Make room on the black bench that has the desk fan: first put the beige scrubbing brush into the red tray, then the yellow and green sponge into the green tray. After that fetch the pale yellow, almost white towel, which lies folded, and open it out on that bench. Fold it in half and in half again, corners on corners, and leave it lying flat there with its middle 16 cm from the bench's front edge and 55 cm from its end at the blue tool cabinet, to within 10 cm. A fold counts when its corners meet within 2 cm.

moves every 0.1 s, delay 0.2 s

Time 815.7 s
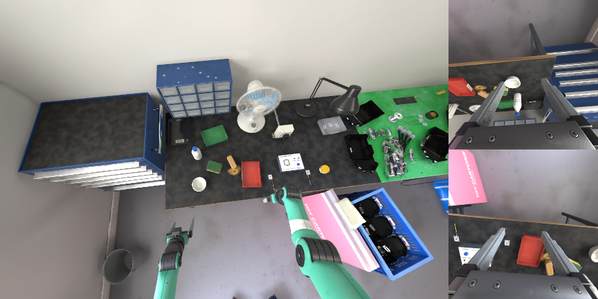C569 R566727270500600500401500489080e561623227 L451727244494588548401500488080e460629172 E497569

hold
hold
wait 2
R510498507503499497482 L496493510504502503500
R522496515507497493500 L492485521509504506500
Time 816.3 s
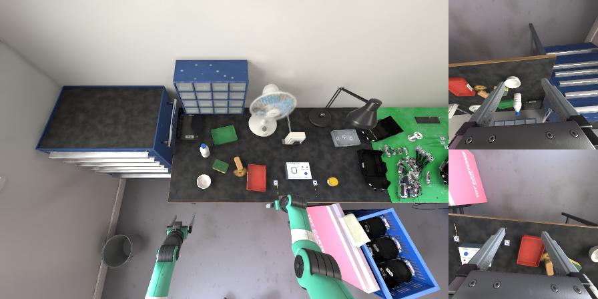C569 R567726258500600500400500500080e557622215 L450726245500588548400500500080e450628172 E500569

R537491526512494487500 L486474536515508511500
R547487533515492483500 L483465545519510514500
R553481538516491480500 L481457550521511517500
R554476539516490479500 L482453549522511518500
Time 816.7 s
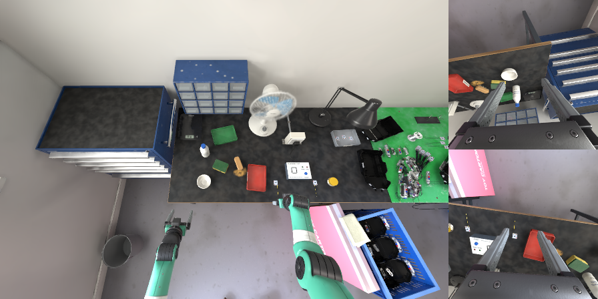C569 R578724265512598512401513495062e558623214 L446718256495579561401488507080e450628172 E500569

R552470538516490479500 L484450546521511519500
R550467536516489479500 L486447542521511519500
R548463534515489478500 L489446538521511520500
R545460531514489478500 L491444535521511521500
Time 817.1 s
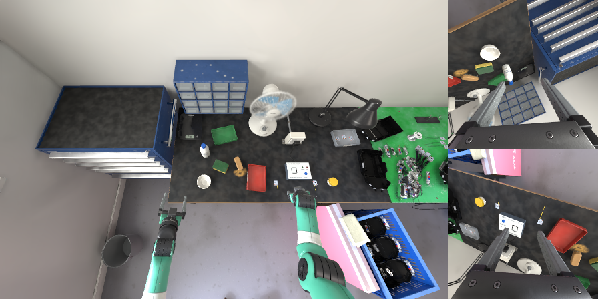C569 R596714279533588534409539488062e559623212 L440700273489559580408463514080e451628173 E500569

R541457529514489478500 L493444531520511521500
R537454527513488478500 L496443528519511521500
R533453525512488477500 L499443524519511522500
R529452522510488477500 L502443521519511522500
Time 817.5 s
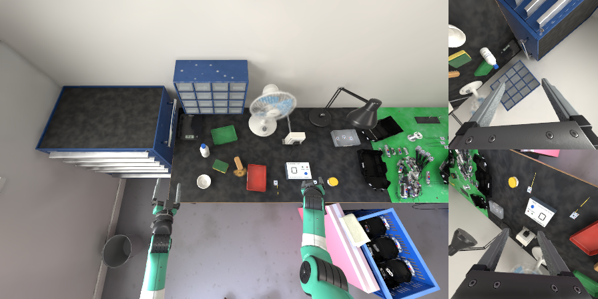C569 R612699290548570553424563485062e561624209 L438680284490535593423438514080e451628174 E500569

R525451520509488477500 L504445517518511523500
R522450518509487477500 L506446514517510523500
R518450516508487477500 L509448511517510523500
R514451513507487477500 L512450508517510523500
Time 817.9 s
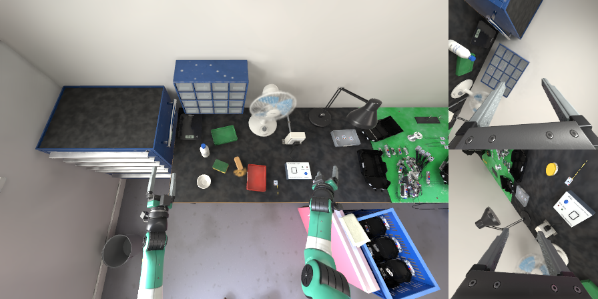C569 R621682297555548568448584483062e561625207 L439660291497511599446416507080e452628175 E500569

R510452511505487477500 L514453505516511524500
R507454509505487477500 L516456503516510524500
R503455508504487477500 L518460500515510525500
R500457506503487477500 L519463498514510525500
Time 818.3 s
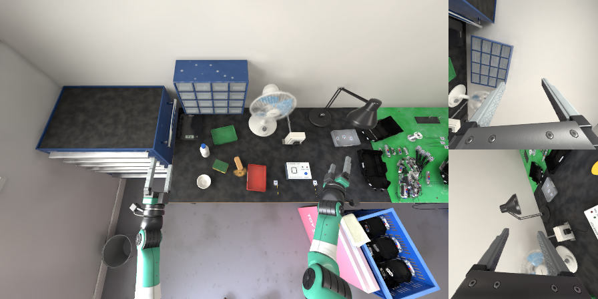C569 R625665302554527580477596483062e562625204 L444643293509492599473404495080e452629176 E500569

R497461504501487476500 L521467495513510525500
R494465502500486477500 L522471494513510525500
R492469501498486477500 L522475492513510526500
R490472500497487477500 L522479491512510527500
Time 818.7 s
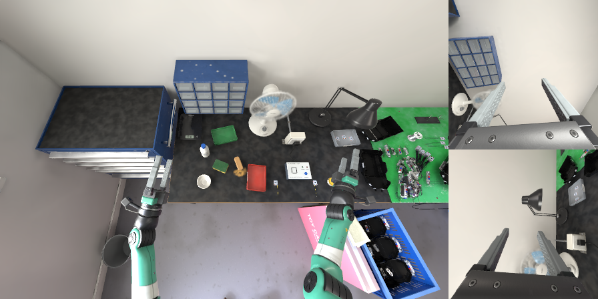C569 R625651304545511589508598484062e562626202 L451631292525481595502402480080e452629177 E500569

R488477498496487477500 L522484490511510527500
R487481496495487477500 L522488489511510527500
R486486495494487477500 L521493487510510527500
R486490493493487478500 L519497486509510527500
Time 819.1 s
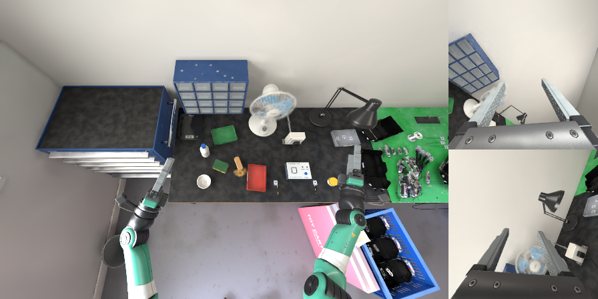C569 R620643303532505595538591483062e562627199 L459624289544480588531412464080e452629178 E500569

R486495491491487478500 L517502486508510527500
R487500489490487479500 L516506486507511527500
R488505487488488479500 L513510485506510528500
R489509485487488480500 L510514484505510528500
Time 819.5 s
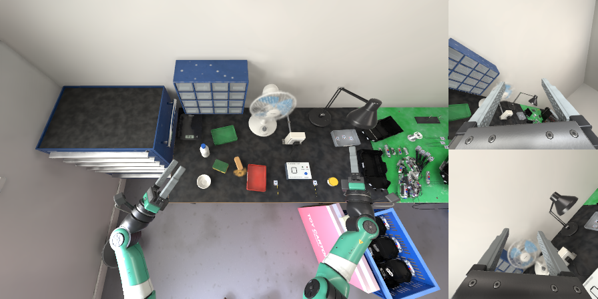C569 R616640300518508598564575482062e562627197 L466624284560489580553431451080e452629179 E500569

R491514481485489480500 L506518483504510529500
R493518478484489481500 L503521483502510529500
R495522474482490481500 L499524482501510529500
R498524470480490482500 L495526481499510529500
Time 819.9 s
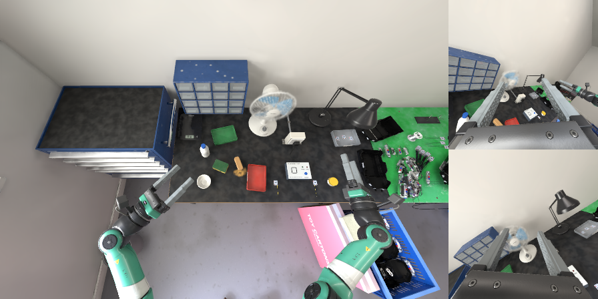C569 R612645294508522597583553481062e561627194 L469630278570508571567455440080e452629180 E500569

R501527465478491483500 L490528479498510529500
R504528460477492485500 L485529477497510529500
R507530454475494486500 L480530475495510528500
R509530448473495487500 L475530473493509528500
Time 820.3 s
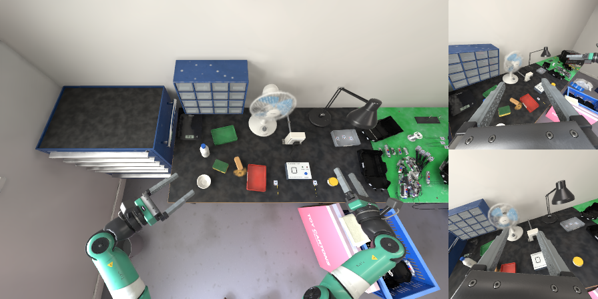C569 R612654282504545589594528481062e560628192 L466640270570535562571480432080e452629181 E500569

R511529442472496489500 L471529470491508527500
R511527438472497491500 L468527469490507526500
R509522444476499493500 L471522472490506521500
R506516455481500496500 L477515477491504516500
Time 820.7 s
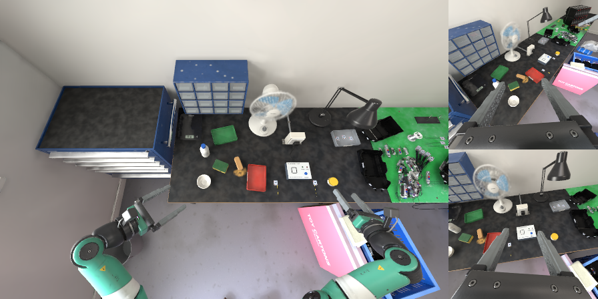C569 R616664262509571570598508480062e558628189 L456651260559562551567496426080e451629182 E500569

R504508473488500498500 L486508486494502509500
hold
hold
hold
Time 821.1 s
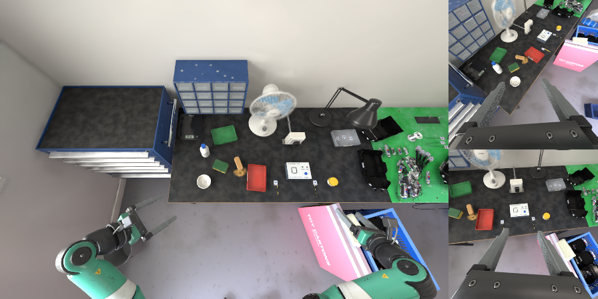C569 R617668250511582556598500480062e558628188 L449655254551574543565500424080e451629183 E500569

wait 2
B500500501
B504504508
B511511521
B520519536
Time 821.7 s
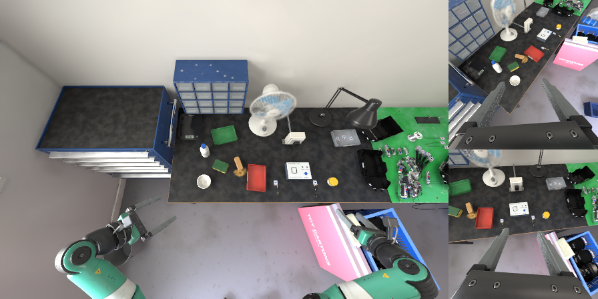C569 R617668250511582556598500480062e557628189 L449655254551574543565500424080e451629183 E500569

B527526549
B532532560
B536536569
B538539574
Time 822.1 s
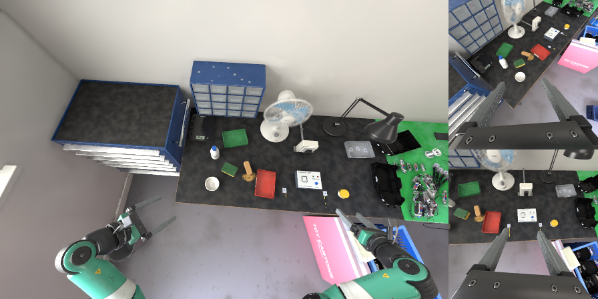C569 R613669259509582557599500484062e554630199 L445656256549574546568500427080e447630186 E500569

B538539575
B537538572
B535535566
B530531558
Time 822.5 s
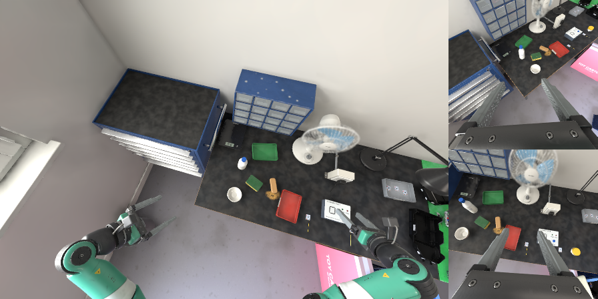C569 R609670261508582556599500485062e550630200 L441657256549574546569500427080e444631186 E500569

B524525547
B517517533
B509509518
R501500499
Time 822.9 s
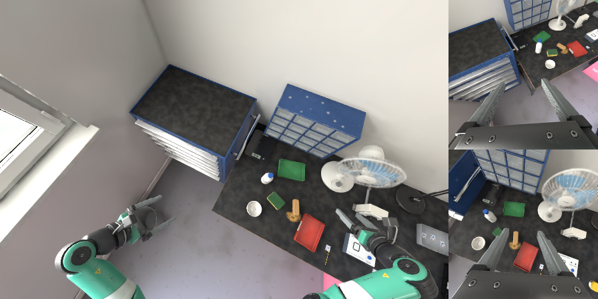C569 R612672256510582556598500483062e554633195 L444659256550574545567500426080e447633185 E500569

hold
hold
hold
hold
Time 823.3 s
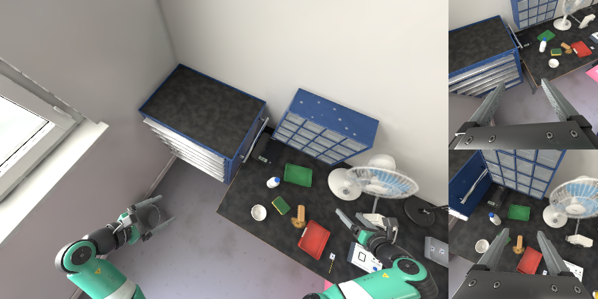C569 R618670250511582556598500480062e559630189 L450656254551574543565499424080e452631183 E500569

hold
R500502500 L500502500
R500505500e500505500 L500505500e500505500
R500510500e500510500 L500510500e500510500
R500514500e500516500 L500514500e500516501
R500518500e500520500 L500518500e500520501
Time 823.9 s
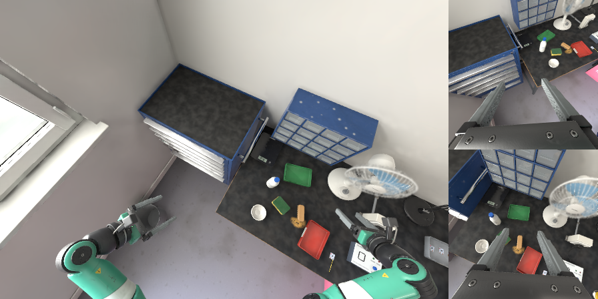C569 R618671250511582556598500480062e559632189 L450658254551574543565500424080e452632183 E500569

R500523500e500523500 L500523500e500523500
R500527500e500525500 L500527500e500525499
R500530500e499525500 L500530500e501525499
R500529500e499525500 L500529500e501525499
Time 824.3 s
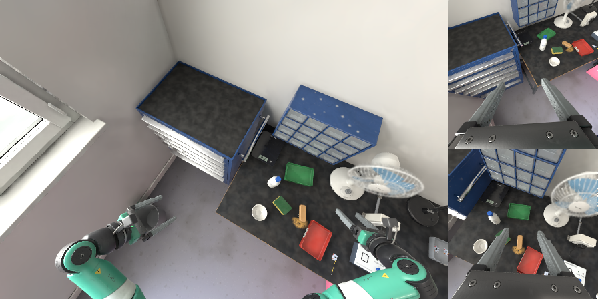C569 R616673252511582556598500481062e557633190 L449659255551574544565500424080e451634184 E500569

R500528500e499525500 L500528500e501525499
R500526500e500525500 L500526500e500525500
R500525500e500525500 L500525500e500525500
R500525500e500525500 L500525500e500525500
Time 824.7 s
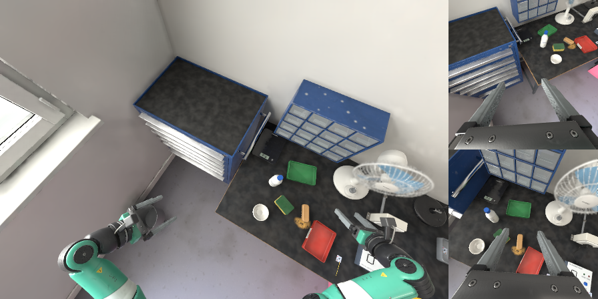C569 R616675250512582556598500480062e556634189 L448661255552574543564500423080e450635183 E500569

R500524500e500525500 L500524500e500525500
R500525500e500525500 L500525500e500525500
R500524500e500525500 L500524500e500525500
R500525500e500525500 L500525500e500525500
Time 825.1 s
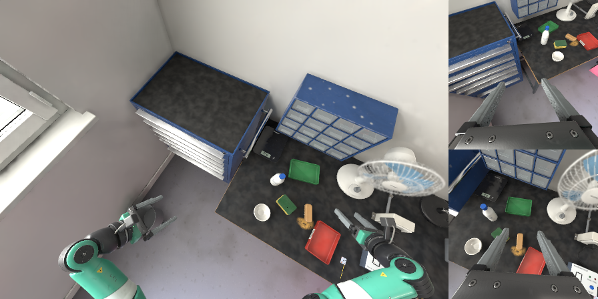C569 R621676245511582556598500480062e562635184 L453662249551574543565500424080e455636177 E500569

R500524500e500525500 L500524500e500525500
R500524500e500525500 L500524500e500525500
R500525500e500525500 L500525500e500525500
R500525500e500525500 L500525500e500525500
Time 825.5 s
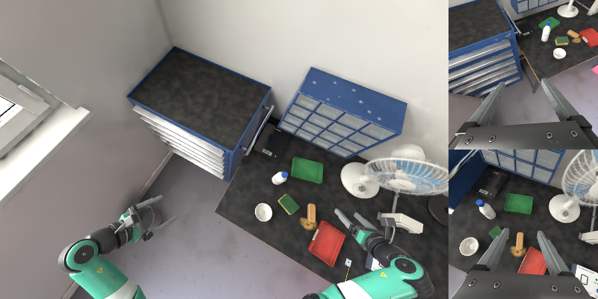C569 R615671251512582556598500480062e555631190 L448658256551574543565500424080e449631185 E500569

R500525500e500525500 L500525500e500525500
R500525500e500525500 L500525500e500525500
R500525500e500525500 L500525500e500525500
R500524500e500525500 L500524500e500525500
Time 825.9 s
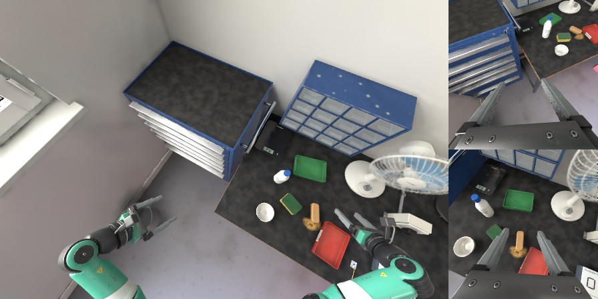C568 R617670253512582556598500479062e557629192 L449656259552574543564500423080e450630187 E500569

R500525500e500525500 L500525500e500525500
R500524500e500525500 L500524500e500525500
R500525500e500525500 L500525500e500525500
R500525500e500525500 L500525500e500525500
